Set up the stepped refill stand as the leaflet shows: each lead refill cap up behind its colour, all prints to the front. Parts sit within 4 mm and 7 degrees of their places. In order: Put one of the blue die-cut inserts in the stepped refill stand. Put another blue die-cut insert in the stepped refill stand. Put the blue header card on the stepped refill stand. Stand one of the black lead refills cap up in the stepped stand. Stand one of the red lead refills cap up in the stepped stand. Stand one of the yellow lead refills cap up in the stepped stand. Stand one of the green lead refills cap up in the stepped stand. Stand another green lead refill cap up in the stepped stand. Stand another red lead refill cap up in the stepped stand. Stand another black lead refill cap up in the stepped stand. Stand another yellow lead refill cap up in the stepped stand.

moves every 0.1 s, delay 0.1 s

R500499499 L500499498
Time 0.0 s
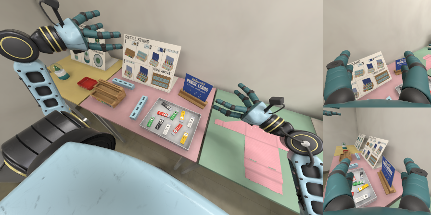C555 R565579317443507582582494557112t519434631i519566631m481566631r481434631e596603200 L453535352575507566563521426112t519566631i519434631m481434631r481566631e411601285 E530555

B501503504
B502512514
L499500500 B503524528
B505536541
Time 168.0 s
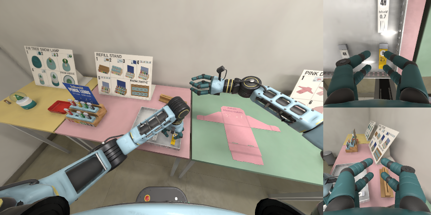C549 R539583357414526544544495590016t519484631i519516631m481516632r481484631e617567263 L513634315495600502596505473027t518522630i519478631m481478631r481522631e452602277 E501549

L497512498
L498508499
L498504499
L496503499501500500500
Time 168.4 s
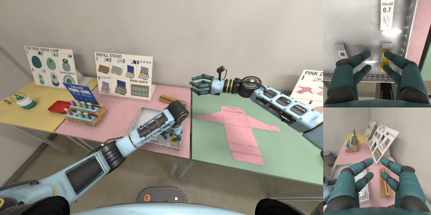C549 R539583357414526544544495590016t519484631i519516631m481516632r481484631e617567263 L512638314494600502596506473027t518522630i519478631m481478631r481521631e451603276 E501549

L493503500t500501501r500501501e493500502
L489503501
L486503503
L484503504
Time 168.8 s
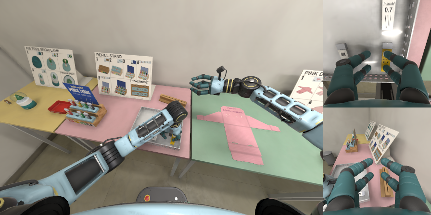C549 R539583358414526544544495590016t519484631i519516631m481516632r481484631e616567263 L510638315494600502596506473027t518522631i519478631m481478631r481522631e449604276 E501549

L486503503
L489503502
L493502501
L497500500t501500500
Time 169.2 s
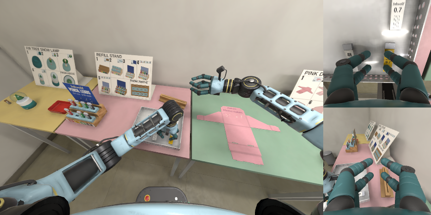C549 R539583358414526544544495590016t519484631i519516631m481516632r481484631e617567263 L507638316495600502596506473028t518523631i519478631m481478631r481522631e446604276 E501549

L503499501499500499500
L510499503499500498500t501500500
L516499505499500496500
L519500505499500495500
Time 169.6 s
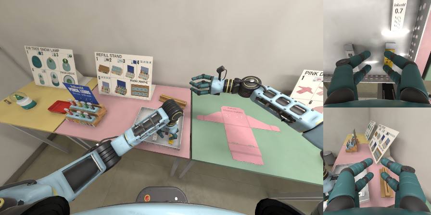C549 R539583357414526544544495590016t519484631i519516631m481516632r481484631e617567263 L507638316495600501596505473028t519522631i519478631m481478631r481522631e447604276 E501549

L516503504t499500500
L510507502500500497500
L504508500500500498500
L501509500
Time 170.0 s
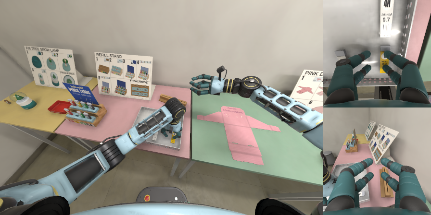C549 R539583357414526544544495590016t519484631i519516631m481516632r481484631e617567263 L513639318500600500596500473027t519521631i519478631m481478631r481520631e451603277 E501549

Lt500497501i500505500m500504500r500497501
hold
Lt500497501m500504500r500498501
L497508500t500497501i500505500m500504500r500498501
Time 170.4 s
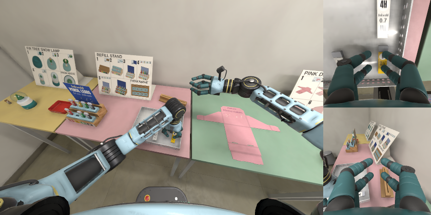C549 R539583358414526544544495590016t519484631i519516631m481516632r481484631e617567264 L514639318502600500596498473020t518517630i519481631m481480631r481516630e451603277 E501549

Lm500504500
Lt500499500i500504499m500504499r500497500
Lt500495498i500508497m500508497r500493498
hold
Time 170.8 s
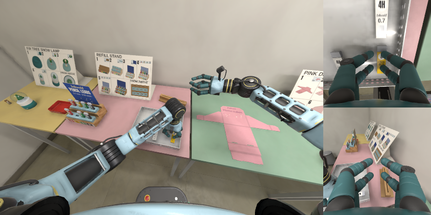C549 R539583358414526544544495590016t519484631i519516631m481516632r481484631e616568264 L514639318502600500596498472014t518515631i519486631m481485631r481514630e451603277 E501549

L496508500t500496499
hold
hold
hold
